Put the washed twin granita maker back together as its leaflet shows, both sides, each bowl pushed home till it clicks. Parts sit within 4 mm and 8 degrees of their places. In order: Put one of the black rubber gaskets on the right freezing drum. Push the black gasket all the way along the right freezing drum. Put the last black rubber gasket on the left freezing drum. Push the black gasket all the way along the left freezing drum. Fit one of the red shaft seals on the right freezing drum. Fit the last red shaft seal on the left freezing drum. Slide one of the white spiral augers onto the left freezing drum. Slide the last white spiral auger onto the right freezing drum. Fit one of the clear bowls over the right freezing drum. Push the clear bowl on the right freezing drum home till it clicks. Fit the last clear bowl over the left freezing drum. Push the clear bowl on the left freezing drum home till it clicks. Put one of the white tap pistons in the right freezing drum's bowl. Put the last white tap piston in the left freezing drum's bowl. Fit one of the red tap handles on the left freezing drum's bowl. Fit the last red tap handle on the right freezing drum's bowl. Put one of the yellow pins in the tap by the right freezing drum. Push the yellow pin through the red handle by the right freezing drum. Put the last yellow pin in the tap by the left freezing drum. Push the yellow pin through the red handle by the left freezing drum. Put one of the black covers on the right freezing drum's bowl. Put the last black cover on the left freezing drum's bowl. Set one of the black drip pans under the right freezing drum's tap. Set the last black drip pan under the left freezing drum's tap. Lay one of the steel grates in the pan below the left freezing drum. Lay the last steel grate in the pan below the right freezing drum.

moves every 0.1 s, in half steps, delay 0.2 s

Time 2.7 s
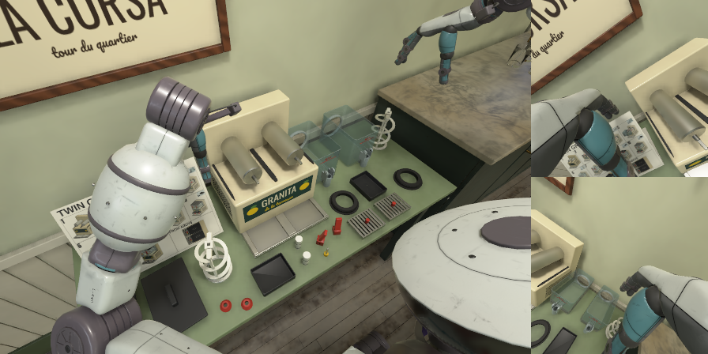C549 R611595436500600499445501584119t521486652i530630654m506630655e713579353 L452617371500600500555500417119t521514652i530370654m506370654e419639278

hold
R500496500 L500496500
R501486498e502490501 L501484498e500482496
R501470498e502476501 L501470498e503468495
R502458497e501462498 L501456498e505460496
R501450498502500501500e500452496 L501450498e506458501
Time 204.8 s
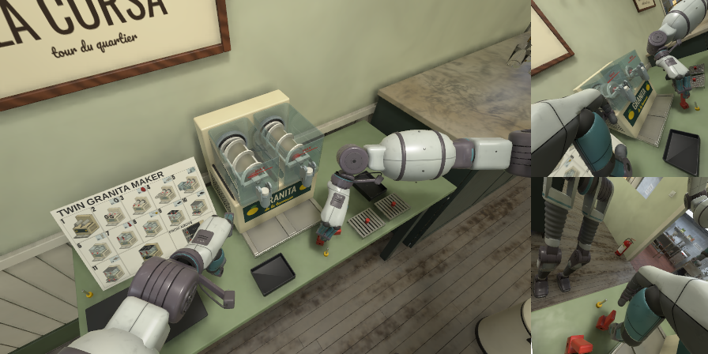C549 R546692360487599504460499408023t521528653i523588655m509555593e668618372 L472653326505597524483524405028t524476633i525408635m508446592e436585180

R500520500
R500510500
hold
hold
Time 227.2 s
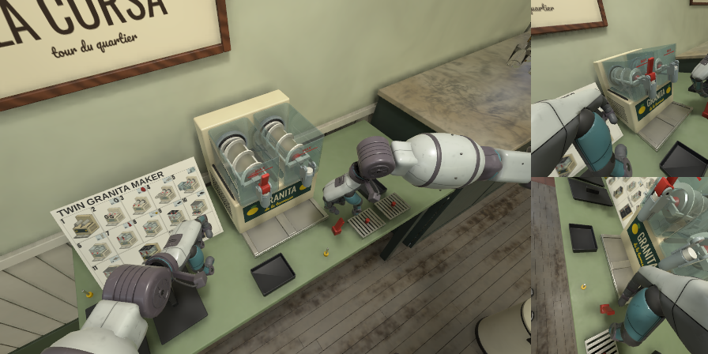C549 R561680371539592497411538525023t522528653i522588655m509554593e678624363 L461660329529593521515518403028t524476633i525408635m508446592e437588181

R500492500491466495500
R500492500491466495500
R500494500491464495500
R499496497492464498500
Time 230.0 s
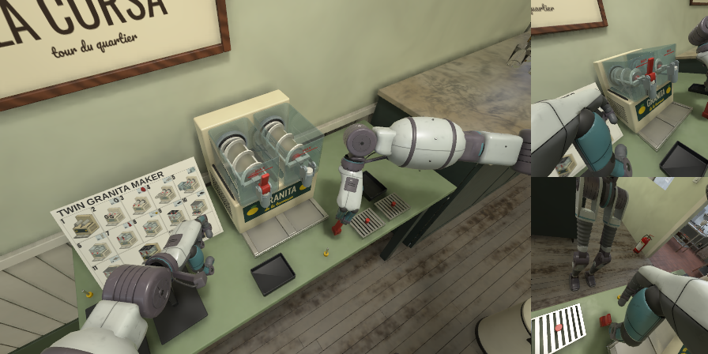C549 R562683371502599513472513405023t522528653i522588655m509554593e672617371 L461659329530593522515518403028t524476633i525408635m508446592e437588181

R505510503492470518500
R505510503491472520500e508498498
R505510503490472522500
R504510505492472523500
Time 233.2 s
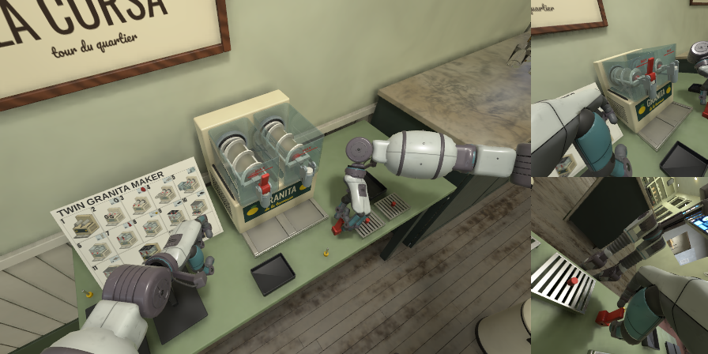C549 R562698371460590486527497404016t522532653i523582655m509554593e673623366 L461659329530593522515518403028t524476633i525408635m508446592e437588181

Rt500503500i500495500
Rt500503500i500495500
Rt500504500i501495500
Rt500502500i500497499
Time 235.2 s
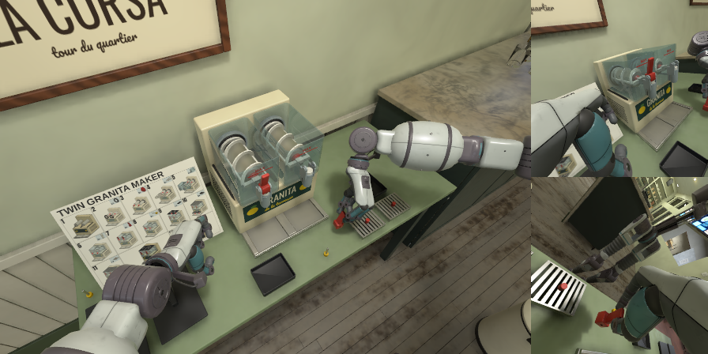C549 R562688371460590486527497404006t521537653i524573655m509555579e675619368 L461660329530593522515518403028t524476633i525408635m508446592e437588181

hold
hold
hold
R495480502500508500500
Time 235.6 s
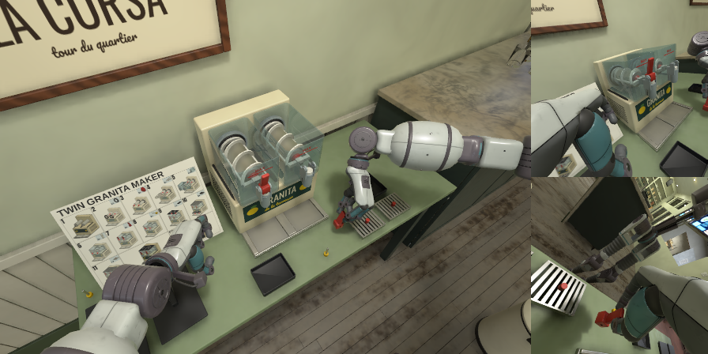C549 R562688371460590486527497404006t521537653i524573655m509555579e675619368 L461659329530593522515518403028t524476633i525408635m508446592e437588181

R487456502500518500500
R482434504500526500500
R477422503498532499500
R475414507499536502500
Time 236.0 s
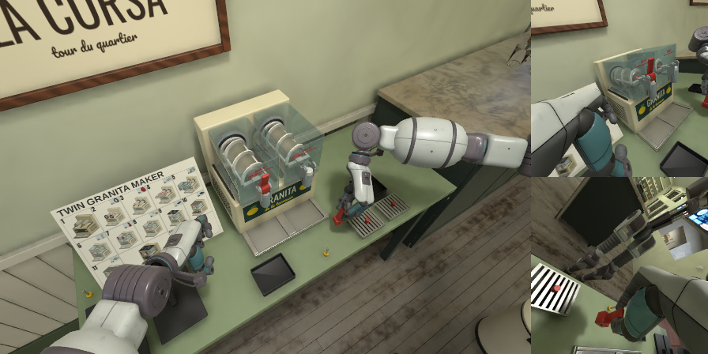C549 R560682372459591489518497402006t521537653i524573655m509555579e676618369 L461659329530593522515518403028t524476633i525408635m508446592e437588181

R475412507499536502500e524472507
R476412505499536502500e520470509
R475412507499536502500e518472508
R474418506499536502500
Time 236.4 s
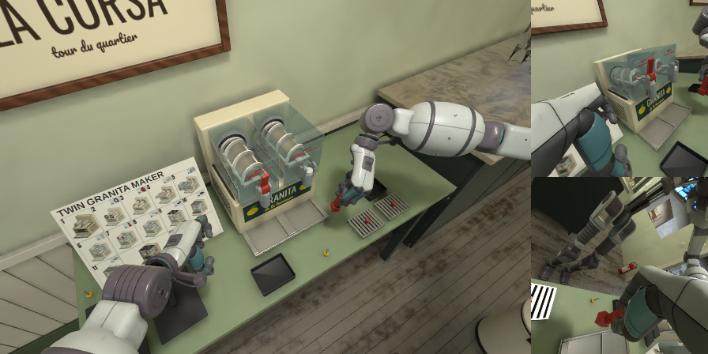C549 R555664374458591500492497400006t521537653i524573655m509555579e681613370 L461659329530593522515518403028t524476633i525408635m508446592e437588181

R473420508499536502500
R474428506499536502500
R474434506499536502500
R474440506499536502500
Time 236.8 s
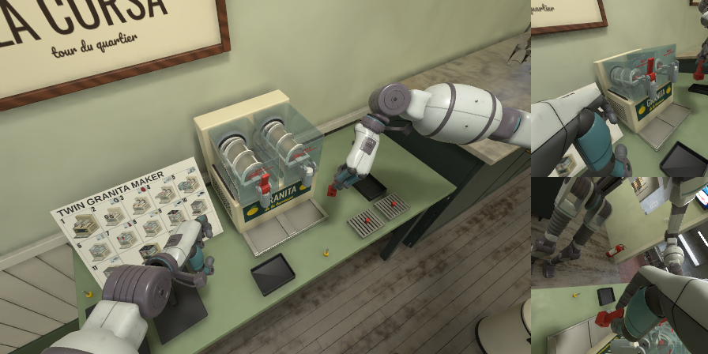C549 R550648375460591510469497405006t521537653i524573655m509555579e684608372 L461659329530593522515518403028t524476633i525408635m508446592e437588181

R474444506499536502500
R474450506499536502500
R473452508502536501500
R473454508502534501500
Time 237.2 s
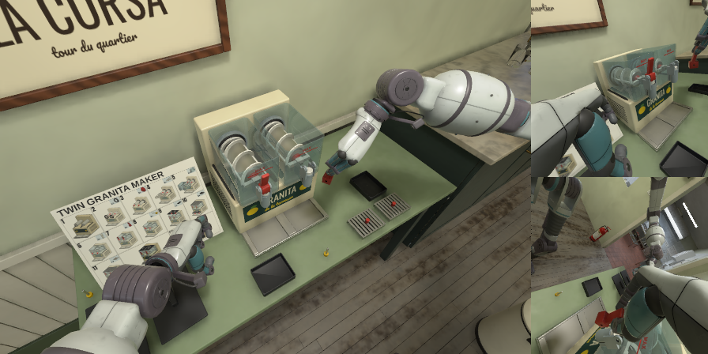C549 R544634377465591521442496419006t521537653i524573655m509555579e684604373 L461660329530593522515518403028t524476633i525408635m508446592e437588181

R473456508499534502500e485486514
R472458505499536502500
R473462508502536501500
R470480517502532501500t504520494m500501499
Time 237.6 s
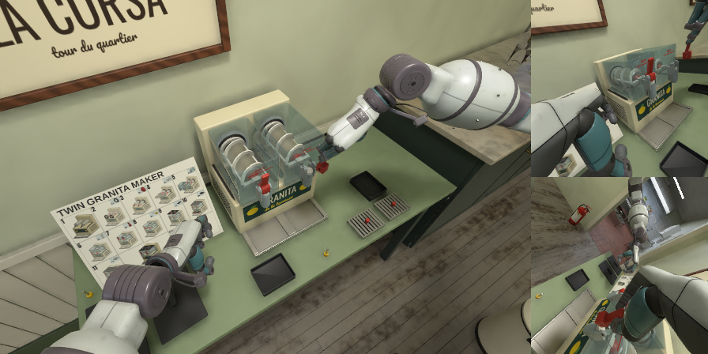C549 R539624379472592529422496437006t521537653i524573655m509555579e681602376 L461660329530593522515518403028t524476633i525408635m508446592e437588181

R467504525500526500500
R474526526500516500500
R484534525
R494524515
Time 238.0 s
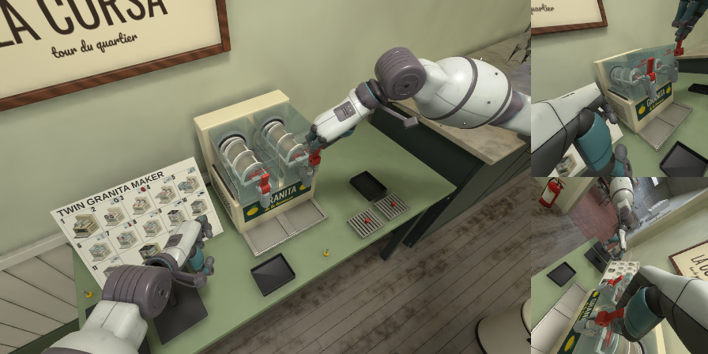C549 R533621383479592534411496454007t522537653i524573655m509556578e674602379 L461659329529593522515518403028t524476633i525408635m508446592e437588181

R500508504
hold
hold
hold
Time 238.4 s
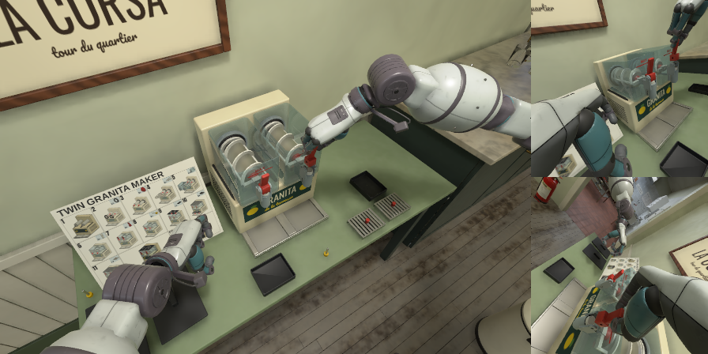C549 R531626386479591535410496456007t522537653i524573655m509556578e673605378 L461659329529593522515518403028t524476633i525408635m508446592e437588181

R500506500502498501500
R502512501503496502500
R503514499
R503514499
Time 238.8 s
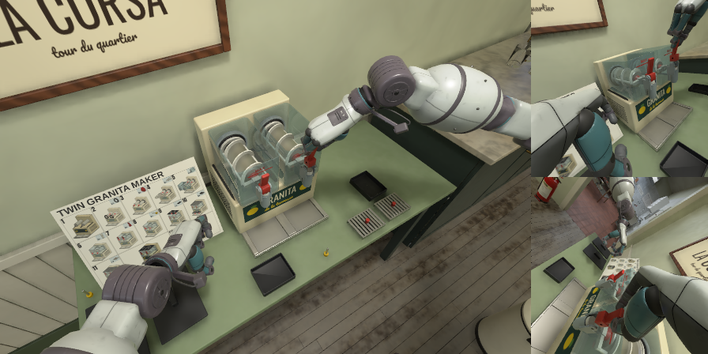C549 R531626386478591536411496455007t522537653i524573655m509556578e673605378 L461660329530593522515518403028t524476633i525408635m508446592e437588181

R500512500
R499514502
R498514499
R500514500
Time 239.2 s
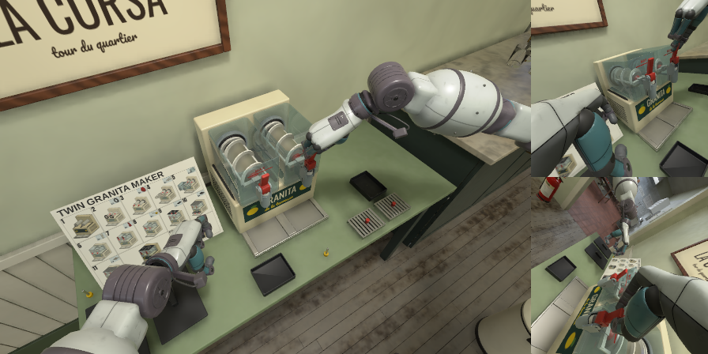C549 R531629386478591536411496455007t522537653i524573655m509556578e674606377 L461659329530593522515518403028t524476633i525408635m508446592e437588181

R500512500
R500512500
R501510498
hold
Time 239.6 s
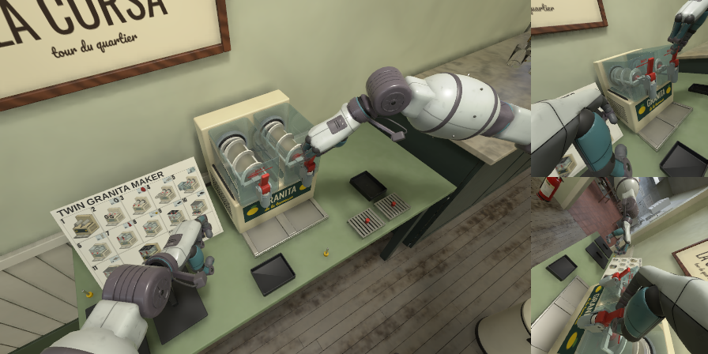C549 R531632386478591536411496455007t522537653i524573655m509556578e674607376 L461659329530593522515518403028t524476633i525408635m508446592e437588181

hold
hold
hold
hold
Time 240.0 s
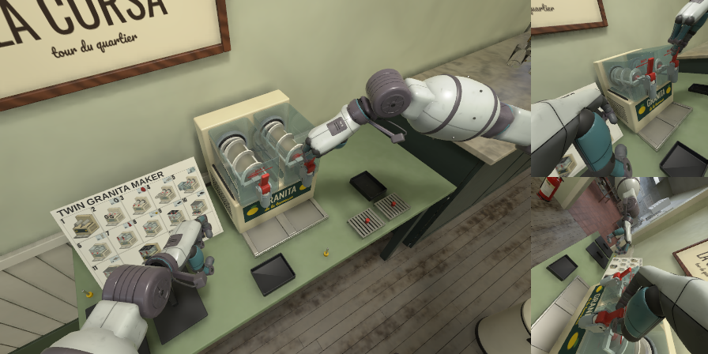C549 R531633386478591536411496455007t522537653i524573655m509556578e675608376 L461659329530593522515518403028t524476633i525408635m508446592e437588181

hold
Rt503517496i503484495
Rt501506498i501494498
Rt500499500i500500499
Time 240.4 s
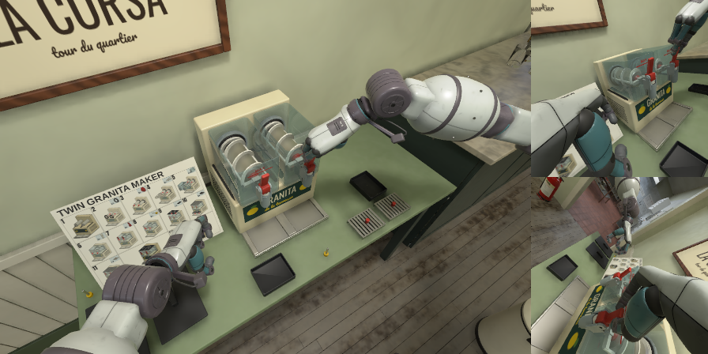C549 R531633386478591536411496455007t522537653i524573655m509556578e675608376 L461660329530593522515518403028t524476633i525408635m508446592e437588181

Ri499500500
Rt500499500i500501500
hold
Rt501498500i500502500
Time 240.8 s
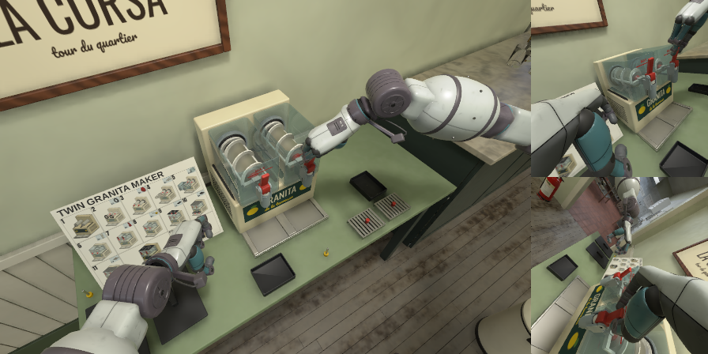C549 R531633386478591536411496455010t521536653i524575655m509556578e675608376 L461660329530593522515518403028t524476633i525408635m508446592e437588181

Rt500493500i499508500m500500502
Rt500492500i498511499m500499509
Rt500495500i499508500m500500507
Rt500499500m500500507
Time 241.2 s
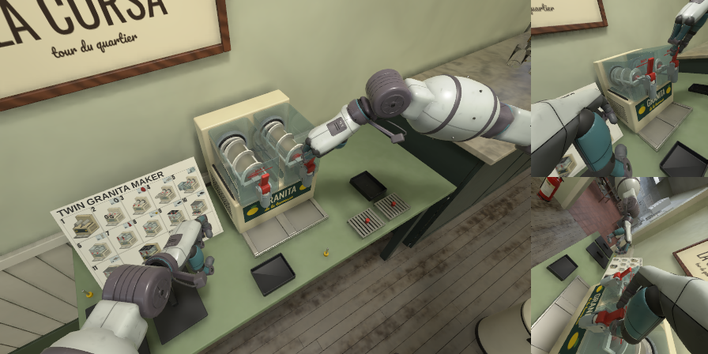C549 R531633386478591536411496455017t522531653i523581655m509556580e675608376 L461659329530593522515518403028t524476633i525408635m508446592e437588181

Rt500502500m500499506
Ri500499500
Rm499500504
hold
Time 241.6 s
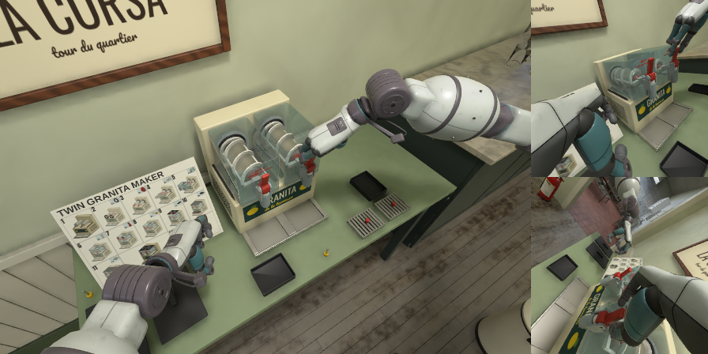C549 R531633386478591536411496455022t522528653i522587655m509555589e675608376 L461659329530593522515518403028t524476633i525408635m508446592e437588181

hold
R501482498m500500501
R504462493499500502500
R507452488
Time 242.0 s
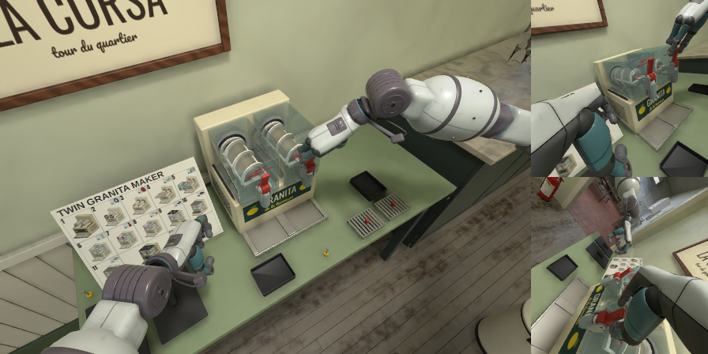C549 R531633386478591536411496455020t522530653i523586655m508554592e675608376 L461659329530593522515518403028t524476633i525408635m508446592e437588181

R511454481
R517458470
R522466462
R523476463
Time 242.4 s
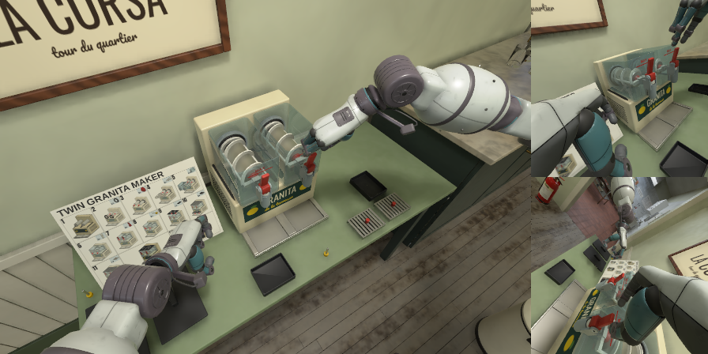C549 R533623383477591536411495455020t522530653i523586655m508554593e675604377 L461659329530593522515518403028t524476633i525408635m508446592e437588181

R518482471
R510490483
hold
hold
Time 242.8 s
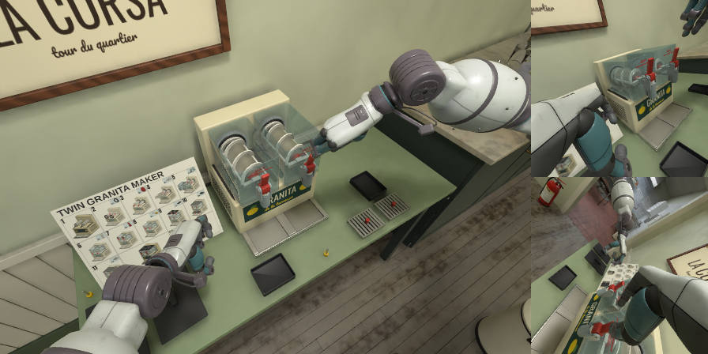C549 R537618375477590536411495455020t522530653i523586655m508554593e679602377 L461659329530593522515518403028t524476633i525408635m508446592e437588181

hold
hold
hold
B499503500
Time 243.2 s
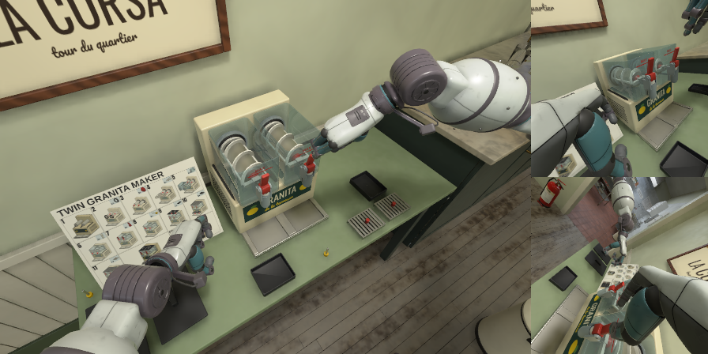C549 R537618375477591536411495455020t522530653i523586655m508554593e679602377 L461660329530593522515518403028t524476633i525408635m508446592e437588181

B498507500
R498500499 B496513500
B495518500
B493523501
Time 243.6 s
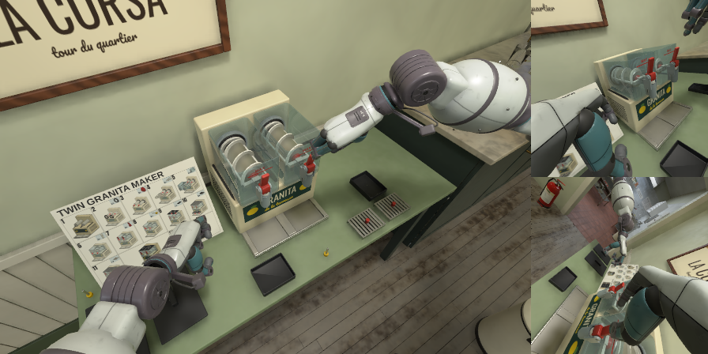C549 R536618374477591535411495455020t522530653i523586655m508554593e678602376 L460659328529593521515518403028t524476633i525408635m508446592e436588180

B492526501
B491530501
B491533500
B490535501
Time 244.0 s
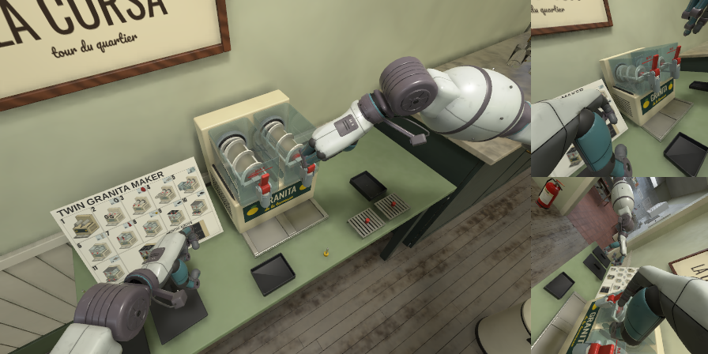C549 R529618366477591535411495455020t522530653i523586655m508554593e671602369 L452659320529593522515518403028t524476633i525408635m508446592e430588173

B489536501
B489537501
B489537500
B490536501
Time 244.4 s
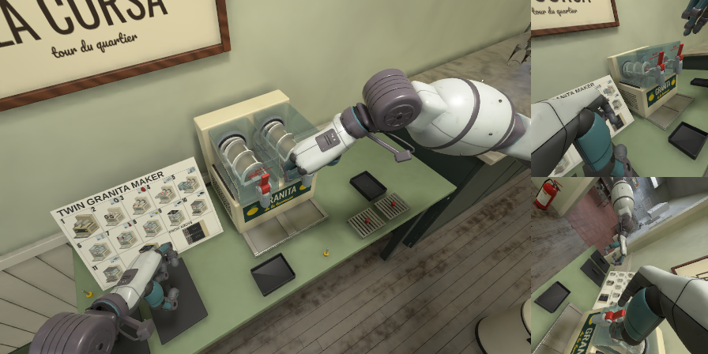C549 R517618355477591535411495454020t522530653i523586655m508554593e660602358 L441660308529593522515518403028t524476633i525408635m508446592e419588161

B490534501
B491532501
B491529500
B492525500
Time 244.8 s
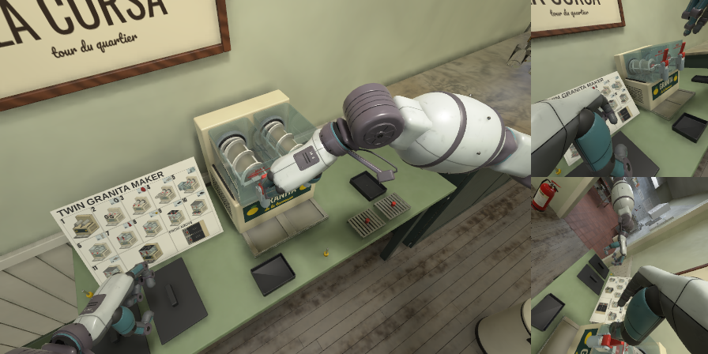C549 R506618343477591535411495454020t522530653i523586655m508554593e649602347 L430660296529593522516518403028t524476633i525408635m508446592e408588149

B494521501
B496517501
B497512500
hold
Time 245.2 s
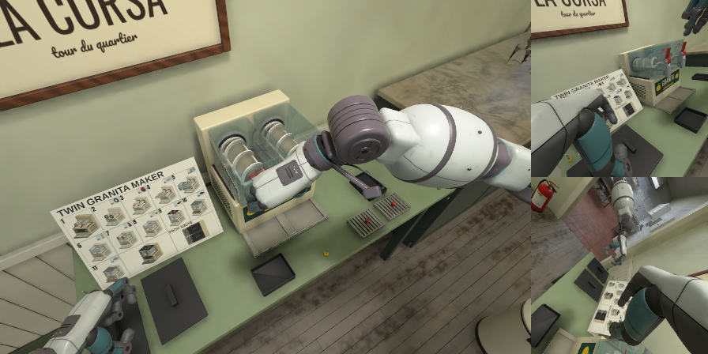C549 R499618335477591536411496454020t522530653i523586655m508554593e641602339 L423659288529593522516518403028t524476633i525408635m508446592e400588141

hold
hold
hold
hold
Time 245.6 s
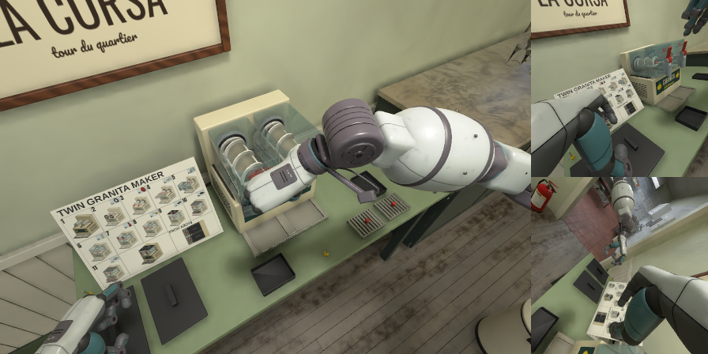C549 R497618333477591536411496454020t522530653i523586655m508554593e639602336 L421660286530593522516518403028t524476633i525408635m508446592e398588138

hold
hold
hold
R502502501 L502502501
